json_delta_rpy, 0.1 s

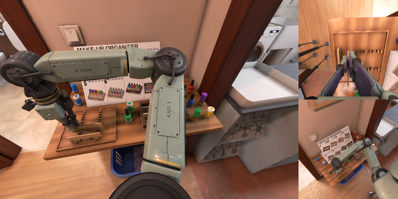R 495 306 82, 0 0 -100, 99 17 0, 4. Base. Camera 238 2 477, 72 1 -70, 1 -100 0

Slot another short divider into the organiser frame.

{"arm": {"position": {"x": 7.3, "y": -16.0, "z": 6.4}, "rotation": {"roll": 0.0, "pitch": 0.0, "yaw": -4.1}, "grip": 0.00}}
